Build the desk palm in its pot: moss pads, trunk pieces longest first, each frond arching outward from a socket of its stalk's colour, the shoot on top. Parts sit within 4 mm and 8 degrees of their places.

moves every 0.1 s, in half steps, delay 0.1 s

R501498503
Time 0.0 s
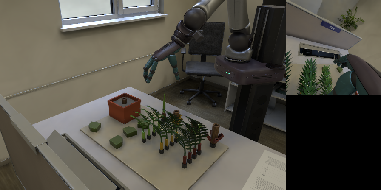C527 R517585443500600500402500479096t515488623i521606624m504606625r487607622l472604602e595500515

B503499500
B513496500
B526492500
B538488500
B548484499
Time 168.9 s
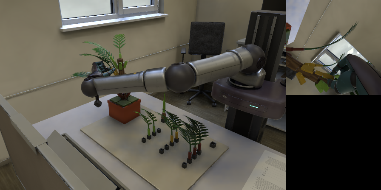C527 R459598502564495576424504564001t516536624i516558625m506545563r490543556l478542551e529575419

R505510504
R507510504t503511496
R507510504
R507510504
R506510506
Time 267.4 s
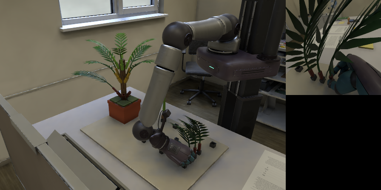C527 R544660421548573549571500430000t515535624i516557625m507544572r490541564l479539557e527545438

Rm500500497
Rm500500497r500500497
Rm500500497r500500497l500500498
hold
Rm500500497r500501497l500500498
R499490502501500498500
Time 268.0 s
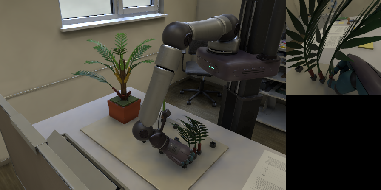C527 R544660421548573549571500430001t515535624i516557625m506544567r490540559l479540553e527545438

R498476499503498497500t502512496m500500497r500501498l500501499
R496462499506498494500
R497454497509498492500
R490458499m500501498r499501499l500501499
R477470501502498501500
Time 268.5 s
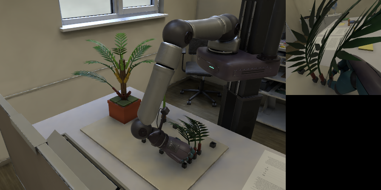C527 R544654421550570552572500431001t516535624i516557625m507544564r490541557l478541552e527542438

R455482504495494509500
R429490507491488516500e496492505
R401490508486484523500e496490507
R374486512485482529500
R359482516483482534500
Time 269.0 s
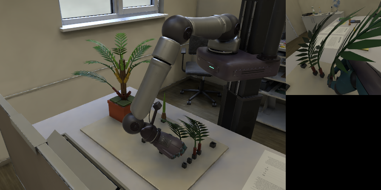C527 R530651421540576551576504436001t516535624i516557625m507545562r490542556l478542551e526540440

R349476519483482534500
R348470521483482534500
R347462525483484532500e475490532
R349454527484488531500e476490534
R351448532485492529500e475492538
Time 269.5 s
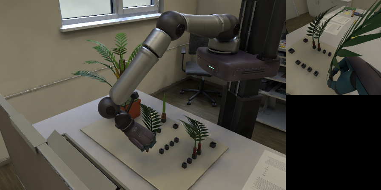C527 R497646425514589544581515444001t516535624i516557625m507545562r490542556l478542551e521537446

R354444537485496529500
R357440540486500529500
R360434543487506527500
R361430548487510527500
R363428553487518527500
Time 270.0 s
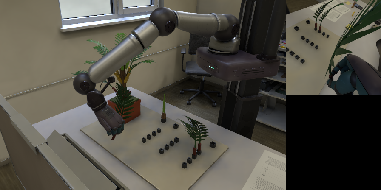C527 R465634432495594535577526442001t516535624i516557625m507545562r490542556l478542551e514535457

R366428558486524529500
R370426564486532529500
R374424571485538529500
R378424579483546528500
R382426586481552527500
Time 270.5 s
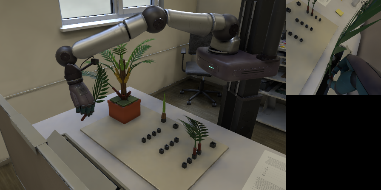C527 R439620442483594528560533427001t516535624i516557625m507545562r490542556l478542551e508535468

R390428595479558525500
R400430602479562520500
R413434607476564515500
R429442605475562511500
R441448611473562506500
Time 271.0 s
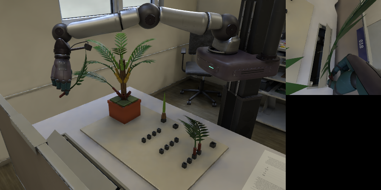C527 R415605462478595523519527406001t516535624i516557625m507545562r490542556l478542551e504534485

R451452621470564501500
R457454635465568497500
R464458644462570494500
R476466646461568492500
R485472644461564492500
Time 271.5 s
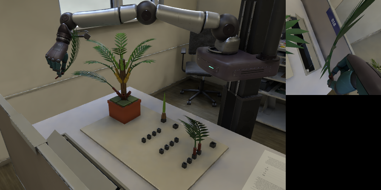C527 R403594490487599507467503406001t516535624i516557625m507545562r490542556l478542551e503533508

R494478643459562489500
R500484643459560489500e516508583
R509490648456560488500e519510584
R518496655453560489500
R529504658447560487500
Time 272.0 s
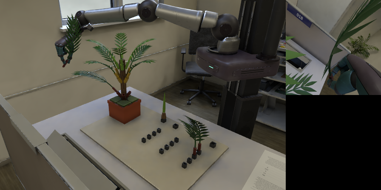C527 R402591520493598481428482433001t516535624i516557625m507545562r490542556l478542551e507533527

R539512655445560487500
R552522640444556484500t503512496i501489496r500501499
R564530621444550484500
R575536595448544485500
R581538568452536485500
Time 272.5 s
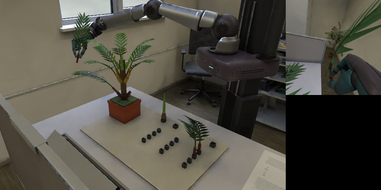C527 R410594547489586450408473473001t517535624i516557625m507545562r490543556l478542551e514534543

R592544540453530483500
R608550518452524480500
R625558496452518478500e547468544
R638556475455510477500e544470539
R642554455459500476500t500512496e537474529
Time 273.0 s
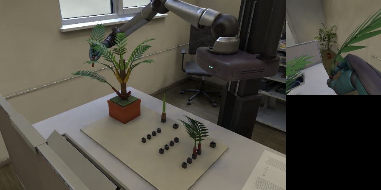C527 R432604555485563423402483505001t517535624i516557625m507545562r490543556l478542551e527526557

R643550441464492476500
R636548428469486480500
R626548423473482481500
R607548423478480484500
R579550429483480488500
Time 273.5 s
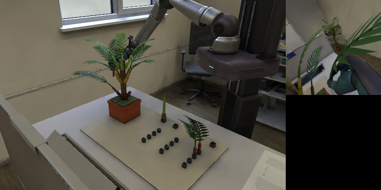C527 R461614542498543410400500502001t516535624i516557625m507545562r490543556l478542551e532524561

R554544444488484492500
R529534461493490496500
R514522477494494498500
R506510489
R504504495
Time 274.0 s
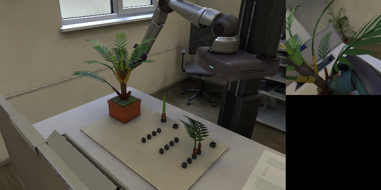C527 R470622532508535407400505493001t516535624i516557625m507545562r490543556l478542551e531529562

hold
hold
hold
hold
R503498497
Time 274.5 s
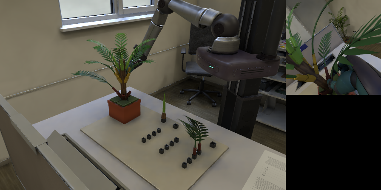C527 R470622532509535407400505492001t516535624i516557625m507545562r490543556l478542551e530529562

hold
hold
hold
hold
R503500497501500504500
R504502495499502508500
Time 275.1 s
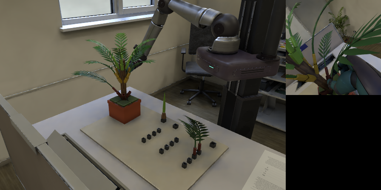C527 R470622532509535407400504492001t516535624i516557625m507545562r490543556l478542551e530529562

R504504493501502511500t500511497i502488496
R506506494500502513500
R506506496500502513500
R506506496499502510500
R504508493499502508500
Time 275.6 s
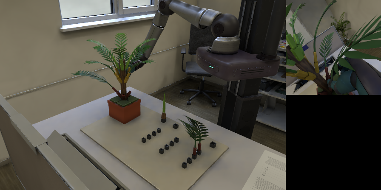C527 R471624531504536407400496494001t516535624i516557625m507545562r490543556l478542551e532532564

R503508490
R503510490
R503508490
R503510490
R503496499
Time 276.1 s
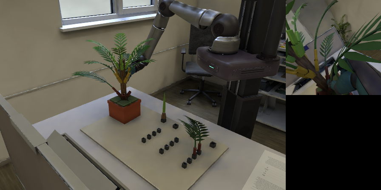C527 R471626530503535407400494495001t516535624i516557625m507545562r490543556l478542551e532533565

R503496499
hold
hold
hold
hold
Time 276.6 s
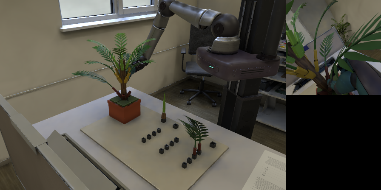C527 R471625530503536407400494494001t516535624i516557625m507545562r490543556l478542551e532533565

hold
hold
R502494501
R503492503
hold
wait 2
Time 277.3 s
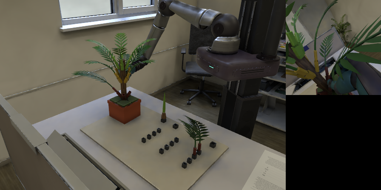C527 R471624530503536407400494494001t516535624i516557625m507545562r490543556l478542551e532532565

hold
R501496498501498496500
R501496498502498492500
R501498498505498491500
R501502496
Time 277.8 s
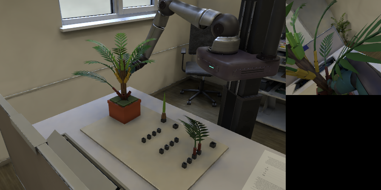C527 R471624530505537407400497493001t516535624i516557625m507545562r490543556l478542551e532531564

R502504494501498496500
R502506492
R504506493
R504506493t500512496
R502506492
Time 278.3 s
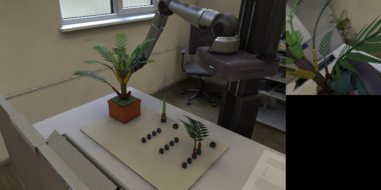C527 R471626529507537407400499492001t516535624i516557625m507545562r490543556l478542551e531532563

R502508492
R502508492
R502508492
R503508490
R503508490
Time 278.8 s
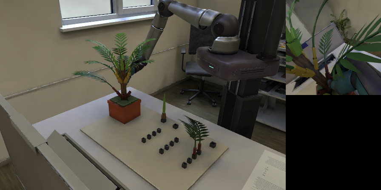C527 R471628528507537407400499493001t515535624i516557625m507545562r490543556l478542551e531533563

R503508490
R503508490
R502506492
R502504494
hold
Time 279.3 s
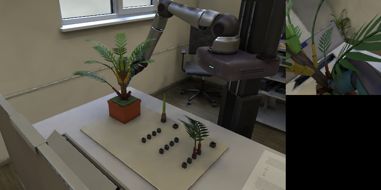C527 R471630526507537407400499493001t515535624i516557625m507545562r490543556l478542551e530535563

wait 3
Rt501509497i501491497
Rt500503499i500497499
Rt500499500i500501500
Rt500497500i500503500
Rt500495500i499505500
Rt500494500i499507500m500499505r500498504l500499504
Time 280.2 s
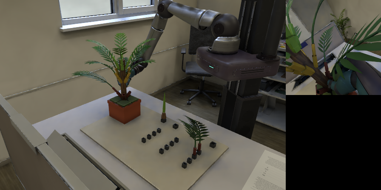C527 R471630526507537407400499493005t515533624i516559626m507545562r490543556l478542551e530535563

Rt500497500i499505500m500499504r500499504l500499503
Rm500499508r500498507l501498506
R503498503m500500504l500500503
R501502517r500500504l500500503
R502506534t500502500i500498500m500500505r500500504l501499503
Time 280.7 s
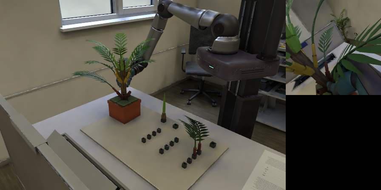C527 R471630527507537407400499493011t515529624i515565626m507544570r490540563l478540556e530535563

R501510544t500501500m500500502r500500502l501500502
R505510544502500501500m499500502r500500502
R522510530506498502500m499500502r500500501l500500501
R544510514513494504500
R575510497522490505500m500500502
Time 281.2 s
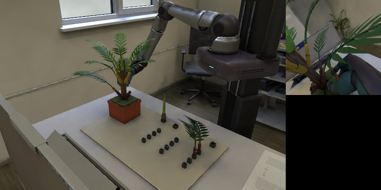C527 R471632534507538408400499492009t515530624i515564626m506544573r490541566l479540559e531538565

R597510485527486507500e515446500
R613504475531480508500
R617498468532476510500
R618488458532472510500
R620478448534468511500
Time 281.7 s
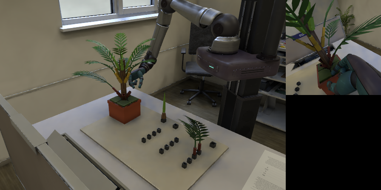C527 R493634531515557419402496479009t515530624i515563626m506544574r490541566l478539559e536524565

R621466436536462512500
R623458424538456512500
R619454416538452512500
R610454411536450512500e512396430
R597458413535450509500
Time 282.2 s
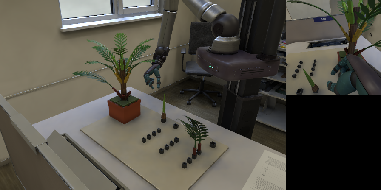C527 R519628518529578444413497452009t515530624i515563626m506544574r490541566l478539559e540502556

R586464414533450508500
R579470412534446507500
R576474407534440507500
R570480405532438506500
R563486407528438505500
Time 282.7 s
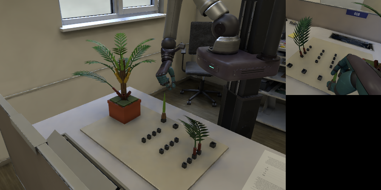C527 R537622500539590479438509422009t515530624i515563626m506544574r490541566l478539559e541486538

R552492416523442505500
R544498422520444504500
R540504422517440505500e466490397
R536510419515436505500
R535516417514430502500
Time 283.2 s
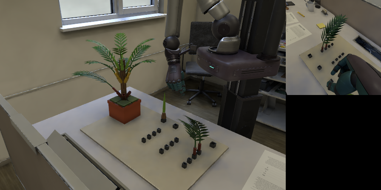C527 R547621484537592512476522405009t515530624i515563626m506544574r490541566l478539559e535482517

R534520419512430502500
R532524426510430501500
R532526433508432501500
R535532436509430499500
R540536435509424497500
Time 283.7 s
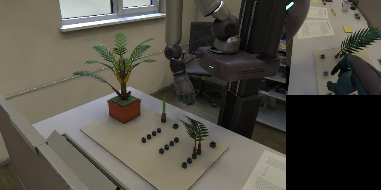C527 R553625470526591534520529407009t515530624i515563626m506544574r490541566l478539559e529485493

R544540434510420495500e528542326
R547542437511418493500
R551544441513418492500
R553544446515420492500
R553544446518420491500
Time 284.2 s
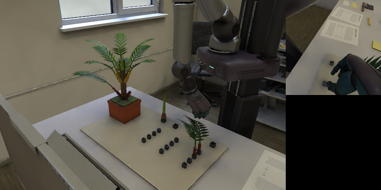C527 R562635456502586551573534440009t515530624i515563626m506544574r490541566l478539559e538496452

R552542448520420492500
R550540449522422490500e606570379
R547538450524424491500
R541538452526428490500
R530536451529430488500
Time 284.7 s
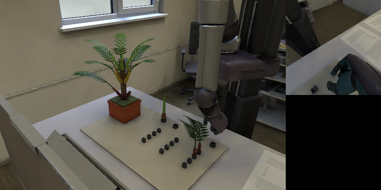C527 R571643444476578558594533495009t515530624i515563626m506544574r490541566l478539559e559511427

R516538450534432486500
R504538449537432482500
R485540449544434480500e560632452
R470540450547438479500e550642463
R458534459543448482500e539630477
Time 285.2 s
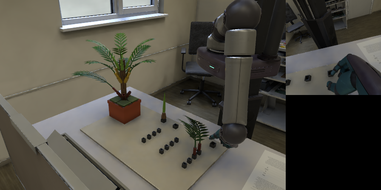C527 R572651433455566560586515548009t515530624i515563626m506544574r490541566l478539559e573536415

R457526471536458486500
R463516484526470491500
R475510492516480495500
R487504496
R494502500
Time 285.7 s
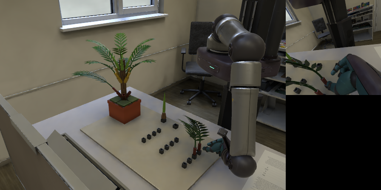C527 R564656428445557561571495570009t515530624i515563626m506544574r490541566l478539559e576552413

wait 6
R501500504
hold
hold
hold
R491504514500498500500
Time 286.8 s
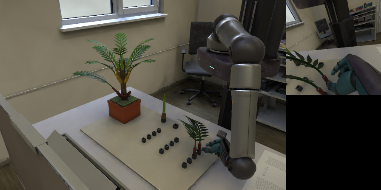C527 R563656428444557561571494570009t515530624i515563626m506544574r490541566l478539559e576552413

R483512526
R476520534
R477522533
R483516522
hold
